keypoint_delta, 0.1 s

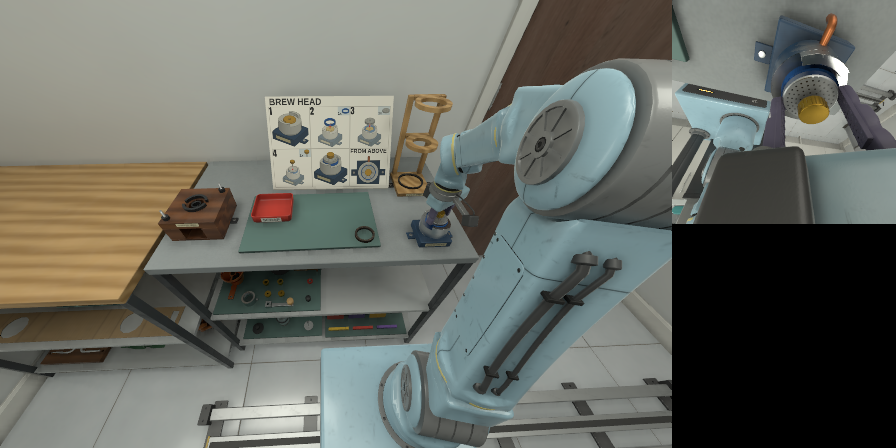R 257 431 418, 0 100 0, 85 0 52, 52. Base. Camera 516, 0 73 68, 100 0 0

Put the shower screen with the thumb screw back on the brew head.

R501500500489499495507500505 B500500500
